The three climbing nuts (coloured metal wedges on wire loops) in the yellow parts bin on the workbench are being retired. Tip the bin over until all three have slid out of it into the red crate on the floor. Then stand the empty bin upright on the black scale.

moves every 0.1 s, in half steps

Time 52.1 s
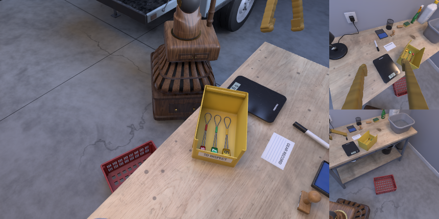C552 R599610420507581442412478458140

R500500500500500500484
R486502492499504498500
R464508476498510496468
R440512460499518494500
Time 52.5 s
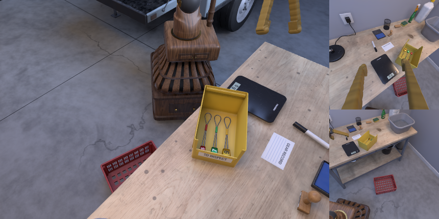C552 R593611417506581441409479463140

R421516447499524494460
R413518440496526493460
R411520441496528493460
R411522441496528493460
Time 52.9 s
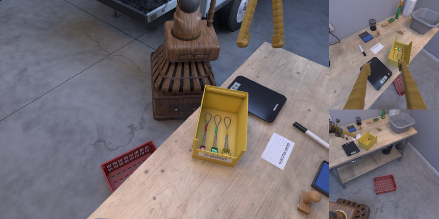C552 R575615404500580440403486481110

R410522440494528494460
R410524440494526494460
R411526441496526493464
R411530441497528495500
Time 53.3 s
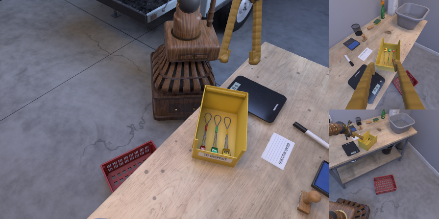C552 R556621391494579439400492500074

R411532441497528495500
R414536442496526493500
R418538445494526494500
R429538452495522496500
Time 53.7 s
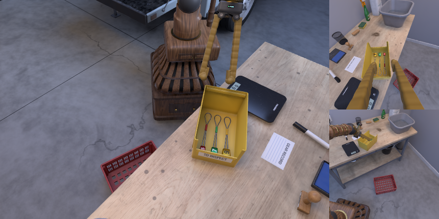C552 R538630379487579440402498519060

R444530464498518496500
R468518479498512496500
R486508492
hold
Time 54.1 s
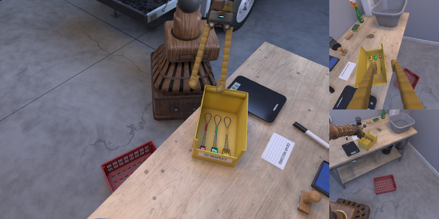C552 R532633375485579440403501525060

hold
R499504498
R493526488
R488548474
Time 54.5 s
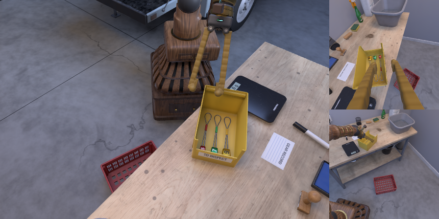C552 R531637373485579440403501525060

R486560462
R487564455500502500486
R490560456
R490552460498500501472
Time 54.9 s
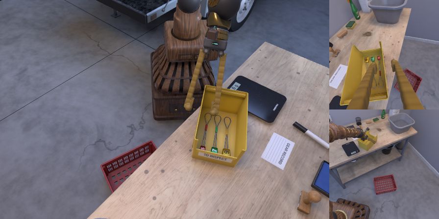C552 R528650364484579440403500526058

R490538469
R493526479
R496512489
hold
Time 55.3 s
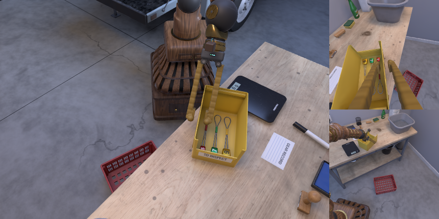C552 R527655360484578440403500526032

R500500500
R500500500500500500468
hold
hold
hold
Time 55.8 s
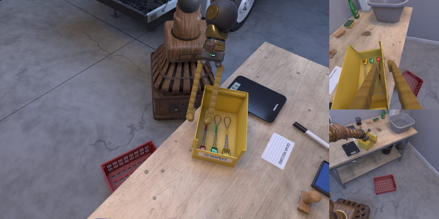C552 R527655360484578440403500526029

hold
hold
hold
hold
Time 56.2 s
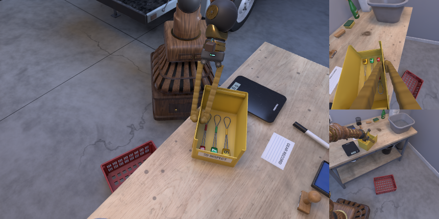C552 R527655360484578440403500526003

hold
hold
R501484502
R499466503
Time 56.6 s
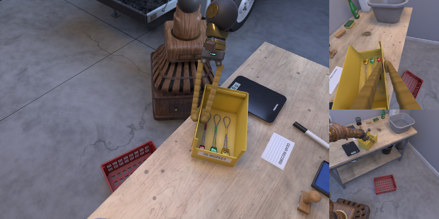C552 R527653360484578440403500526002

R494442506
R489426508
R482418517
R476424522
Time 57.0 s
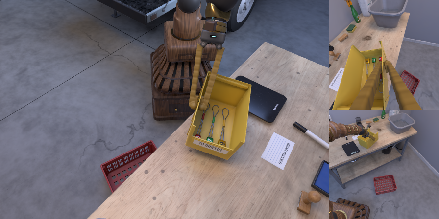C552 R524639363484579440403499526002

R473434526
R474450523
R484472513
R496490505
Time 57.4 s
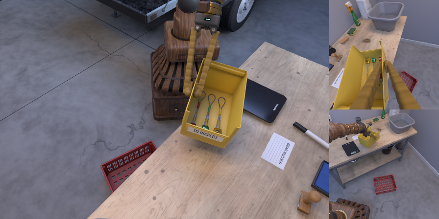C552 R520630367484579440403500526002

hold
hold
R481496519499502498500
R459496543497504499500
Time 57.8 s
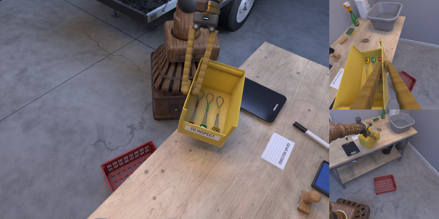C552 R517630369483578440404499527002

R442496566497506499500
R433498578500510500500
R428496580500512500500
R427498583500512500500
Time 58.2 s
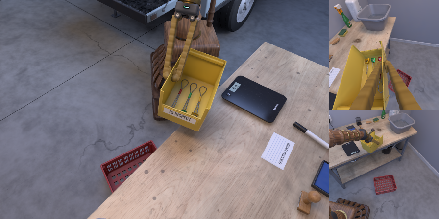C552 R502630386478577440406499533002

R428498585500512500500
R428498585500514500500
R428498585500516500500
R430498586500518500500
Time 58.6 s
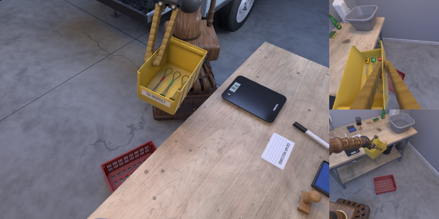C552 R486630404472576442409499542002

R431498587500518500500
R431498587498518501500
R430498586498520501500
R430504586498520501500
